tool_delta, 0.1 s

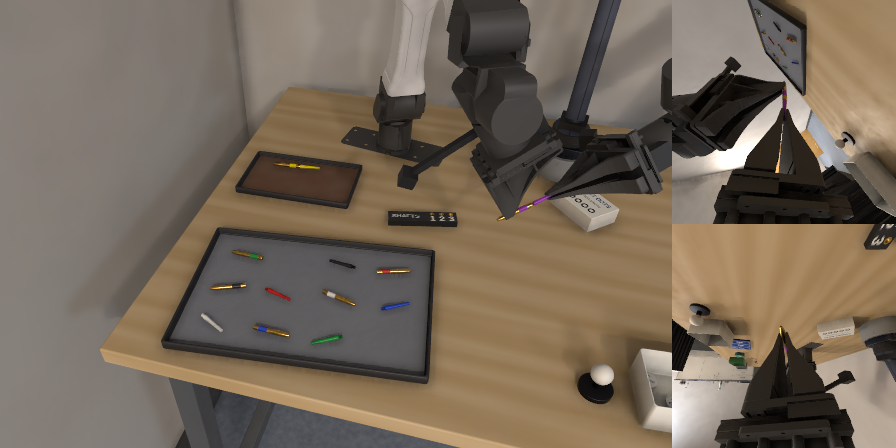R 226 483 602, 54 84 -4, -11 12 99, 5. L 290 462 613, -86 37 -34, 49 76 -42, 3. Camera 1398, 0 64 77, 100 0 0

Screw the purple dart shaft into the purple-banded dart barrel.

R499500500500500500495 L499500499510502548497
